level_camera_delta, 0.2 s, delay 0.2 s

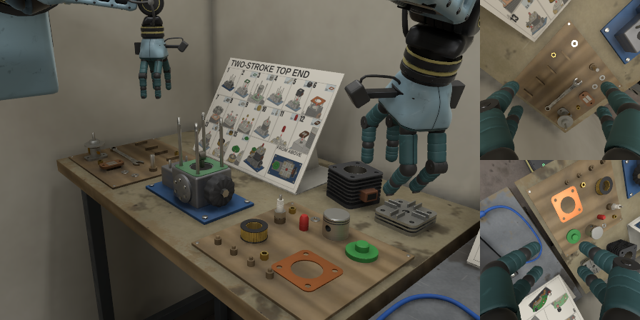R 199 203 526, -8 95 29, -21 -30 93, 48, tips 19 -32 131, 19 32 131, -19 32 131, -19 -32 131. L -226 216 1155, 0 100 0, -7 0 -100, 103, tips 19 60 131, 19 -60 131, -19 -60 131, -19 60 131. Base. Camera 412, 0 34 94, 100 0 0

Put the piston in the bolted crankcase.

R464588614489468501501t500500500i500500500m500500500r500500500 L500500501500500500499t500500500i500501500m500501500r500500500 B500500500
